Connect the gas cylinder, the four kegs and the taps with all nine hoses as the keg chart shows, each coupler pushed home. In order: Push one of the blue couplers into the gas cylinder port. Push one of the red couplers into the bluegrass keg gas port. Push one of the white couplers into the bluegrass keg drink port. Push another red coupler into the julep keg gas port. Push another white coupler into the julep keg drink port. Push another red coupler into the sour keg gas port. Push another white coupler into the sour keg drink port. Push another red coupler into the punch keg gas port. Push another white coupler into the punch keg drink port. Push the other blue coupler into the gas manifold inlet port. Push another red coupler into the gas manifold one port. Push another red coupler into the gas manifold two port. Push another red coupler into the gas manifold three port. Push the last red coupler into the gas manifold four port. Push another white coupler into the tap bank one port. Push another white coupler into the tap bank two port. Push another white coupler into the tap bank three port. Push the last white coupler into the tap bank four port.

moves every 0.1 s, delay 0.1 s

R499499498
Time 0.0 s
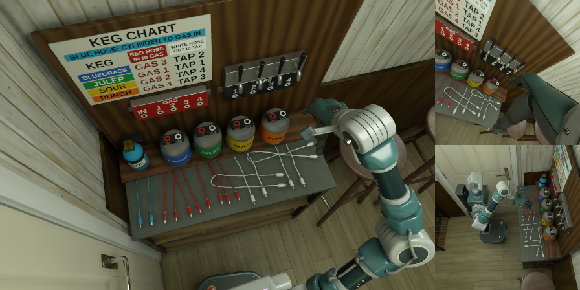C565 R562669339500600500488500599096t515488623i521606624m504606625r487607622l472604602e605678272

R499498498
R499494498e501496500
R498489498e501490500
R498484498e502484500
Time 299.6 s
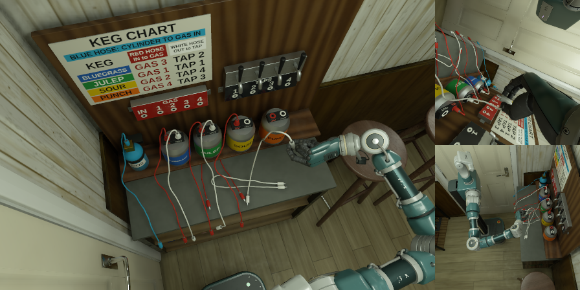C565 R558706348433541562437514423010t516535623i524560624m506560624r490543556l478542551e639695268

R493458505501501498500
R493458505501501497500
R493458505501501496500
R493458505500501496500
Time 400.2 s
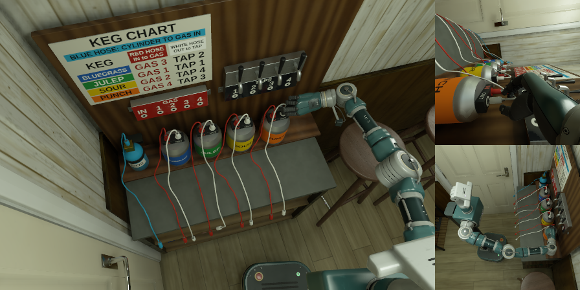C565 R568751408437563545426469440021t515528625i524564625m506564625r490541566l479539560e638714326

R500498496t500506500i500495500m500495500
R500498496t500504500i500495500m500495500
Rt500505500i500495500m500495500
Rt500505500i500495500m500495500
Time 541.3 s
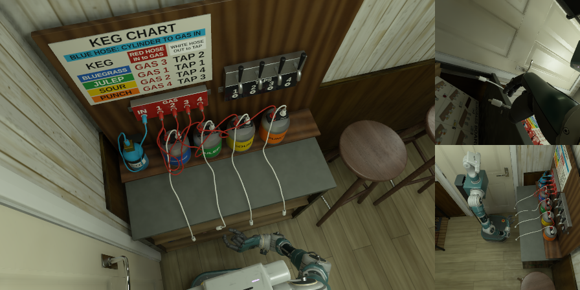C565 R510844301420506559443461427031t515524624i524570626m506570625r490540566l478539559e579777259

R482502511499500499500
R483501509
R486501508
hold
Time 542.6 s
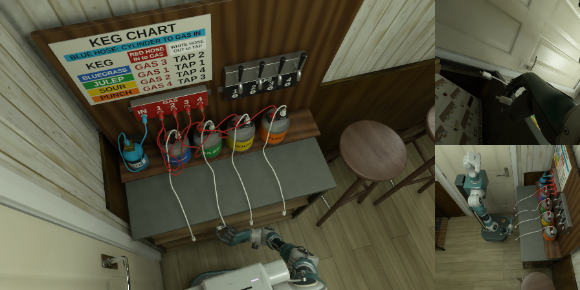C565 R503845307420507559443461428020t516529624i524562626m506564625r490540566l478539559e572778263

Rt500503500i500494499m500495500
Rt500504500i500495500
Rt500499500i500501500m500495500
Ri500501500m500495500
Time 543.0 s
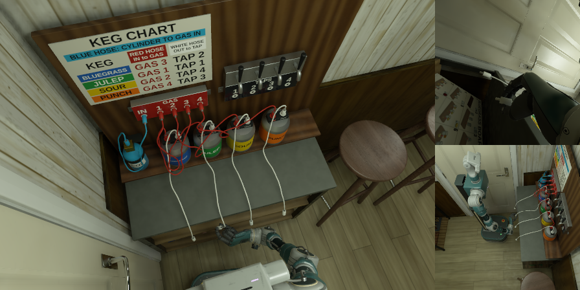C565 R502845307420507559443461428013t515530625i524558626m506559625r490540566l478539559e572778263

Rm500495500
Rm500495500
Rt501506499i499498499m500499499
Rt501511497i499495498m500498498r500500498l501500498
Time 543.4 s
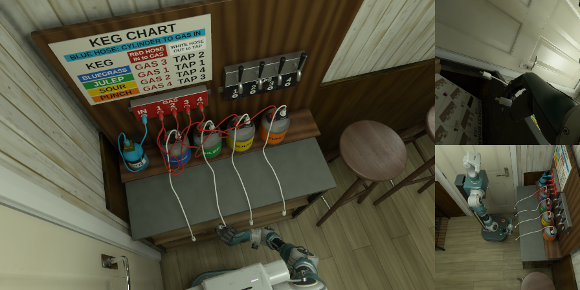C565 R502845307420507559443461428013t515528624i524558625m507555626r490540566l478539559e572778263

Rt501510498i499496499m499499498r500500497
Rt500508498m499497498l501500497
Rt500508498i499496499m499496498r500500497
Ri499495498r500500497l501500497
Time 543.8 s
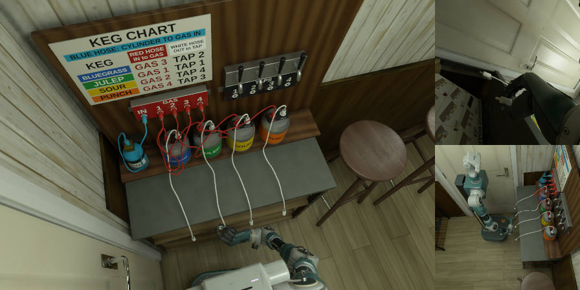C565 R502845307420507559443461428011t515532624i523558625m506556625r490540563l479539556e572778263

R500496499t501511497i499493497m500494497
R500487497t501513496m500493497r500500497l500500498
R501475494t501514496i499493498l500500498
R501463492i499493498r500501497e548484490
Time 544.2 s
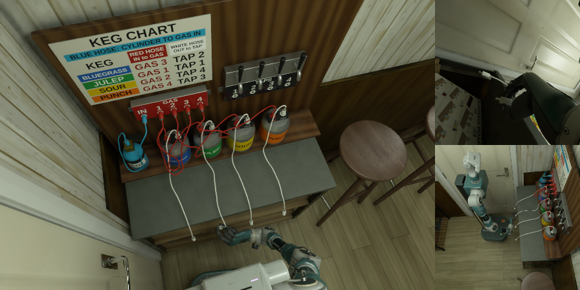C565 R503840306420507559443461428010t515532624i524557625m506555625r490540559l479539554e580776261

R502454494t501516495i498492497m499493497l500501498
R502450495501500500500t501517494i498491496m499492496
R502449497504499500500r500501499
R504449498508499499500t502517495i499490497l500501499
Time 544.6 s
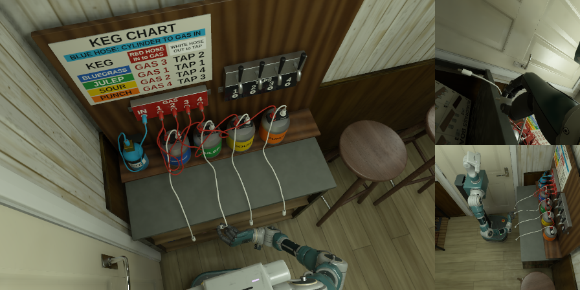C565 R503824304420507560442462428008t514533624i523557625m505554625r490541557l479540552e599767257

R507449501511499498500r499501499
R509450502514498497500
R510451503517498497500
R511454504519498496500r500501499l500501500
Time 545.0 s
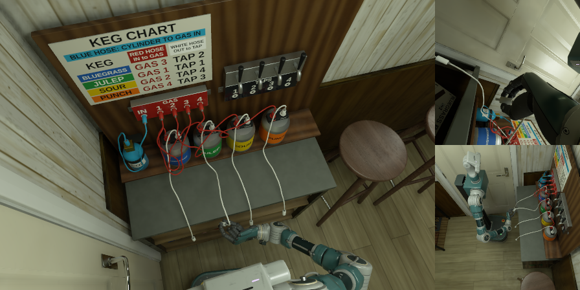C565 R507803305419501559443477421008t514533624i524557625m505554625r490542556l478541551e612756256

R511456504519498496500
R511458505519498496500
R511460505519498496500e520469505
R511462506519498495500e518469505
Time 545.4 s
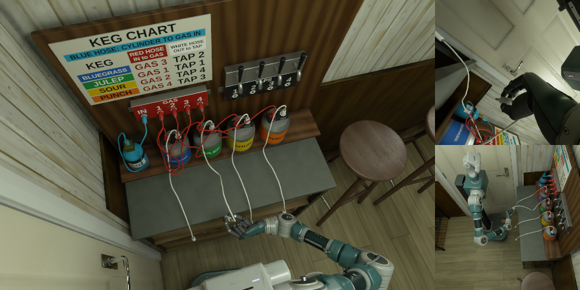C565 R511785307417491556444502417008t514533624i524557625m505554625r490543556l478542551e621744257

R511463508519498495500
R510464510519498495500
R510465513519498495500
R509466516519498495500
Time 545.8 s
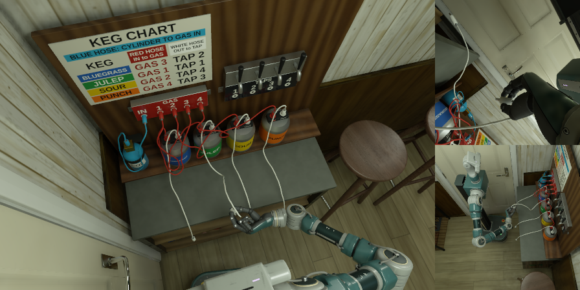C565 R517768311415483549448532421008t514533624i524557625m505554625r490543556l478542551e627733259

R509467519519498494500i497489496m500493497
R508469522518498494500
R508471524518499493500
R507473527518499493500
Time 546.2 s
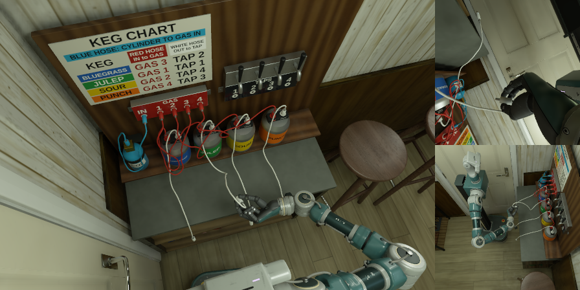C565 R521755320412479542454556431008t514533624i523557626m506555625r490543556l478542551e629725261

R506473529519500493500
R506475532518500493500
R505477535518500492500
R505479538518500492500
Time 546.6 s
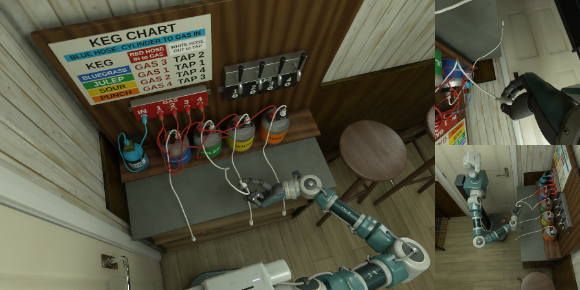C565 R523746331409478536461574445008t514533624i523557625m506555625r490543556l478542551e628723266

R504480540518500492500
R504481541517500492500
R503482543517500492500
R502482545517500492500
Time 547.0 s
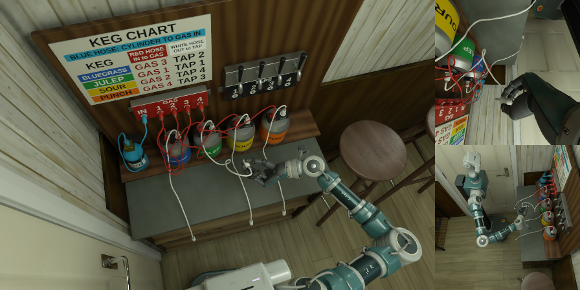C565 R526738348407481531471589466008t514533624i523557625m506555625r490543556l478542551e624724275

R501484546517501492500
R499486548515501493500
R497491548513501494500e477499532
R493498548508500496500
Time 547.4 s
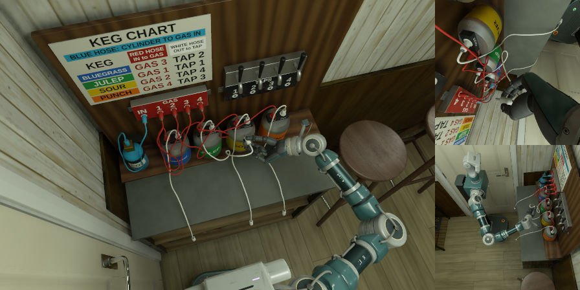C565 R527732368405485527481597487008t514533624i523557625m506555625r490543556l478542551e615724288

R490504547505501497500
R487507547
R487506544
R488504537
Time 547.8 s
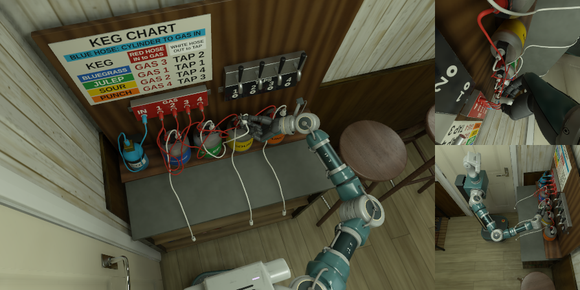C565 R523734390404486526484598493008t514533624i523557625m506555625r490543556l478542551e601725301

R491502526
R495500513
hold
hold
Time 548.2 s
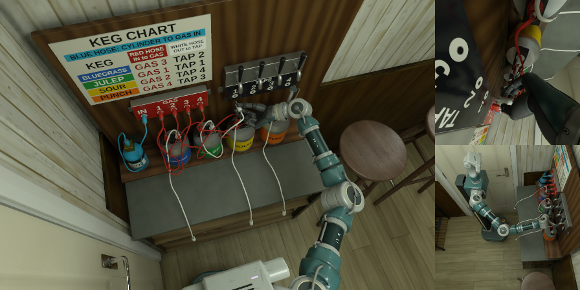C565 R521734398404486526484598493008t514533624i523557625m506555625r490543556l478542551e594724307

hold
hold
hold
hold
R498499498
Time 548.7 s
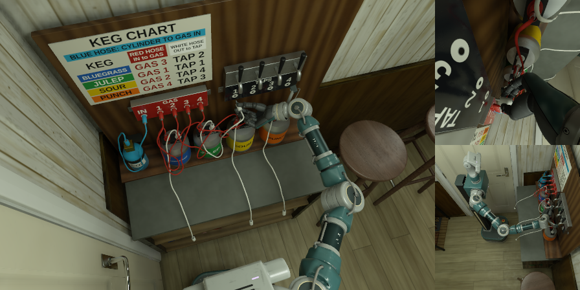C565 R521735398405486527484598493008t514533624i523557625m506555625r490543556l478542551e594724307

hold
Rt504516495i498488495
hold
hold
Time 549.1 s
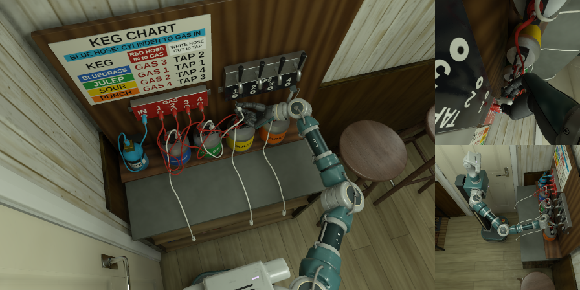C565 R521735398405486527484598493008t514533624i524557625m506554625r490543556l478542551e594724307

R499499500498503499500
R498499503495507498500
R497498505494509498500
R496497505494510498500
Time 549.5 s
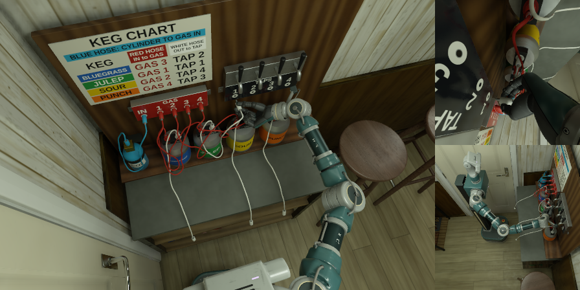C565 R520735400407490535485598489008t514532624i524556625m506554625r490543556l478542551e595723307

R497498503495507498500
hold
hold
R498499501
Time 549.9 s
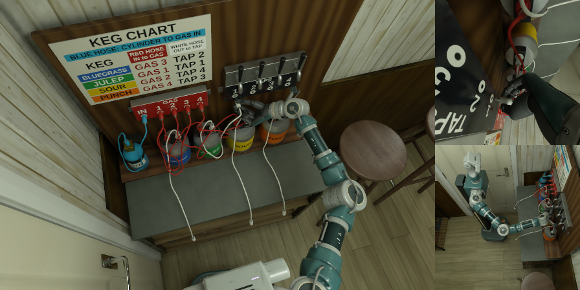C565 R520734401409493541486598485008t514532624i524556625m506554625r490543556l478542551e595722307

R497499503
R497499502
R498499500500501499500
hold
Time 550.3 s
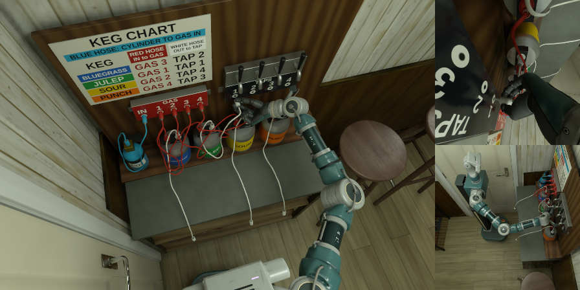C565 R519734402409493541486598485008t514532624i524556625m506554625r490543556l478542551e594721308

R499499498500500500500
hold
hold
R498499502
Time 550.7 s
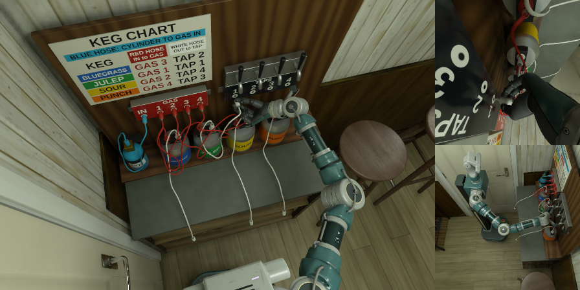C565 R519734402409493541486598485008t514532624i524556625m506554625r490543556l478542551e594721308

R497499505499500500500
R496499507
R497499506499500499500
R498499504
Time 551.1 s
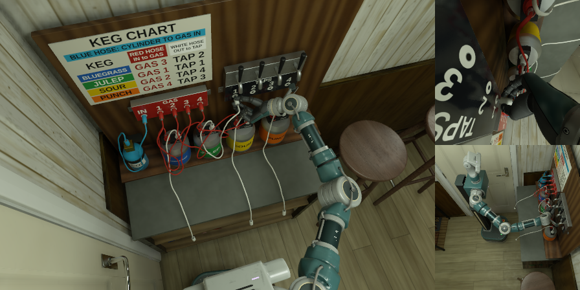C565 R519734405409494541486598484008t513533624i524556625m506554625r490543556l478542551e591721310

hold
hold
hold
R498499503
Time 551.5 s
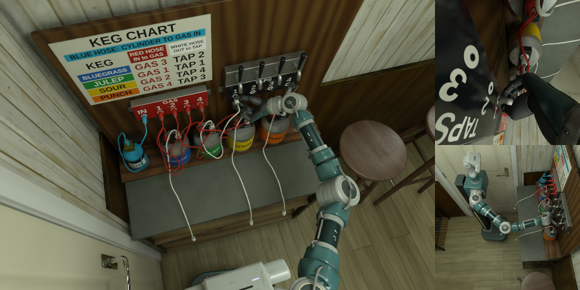C565 R519734405409494541487598483008t513533624i524556625m506554625r490543556l478542551e590720310

R497499505t506516495i497488495
R497498505
hold
hold
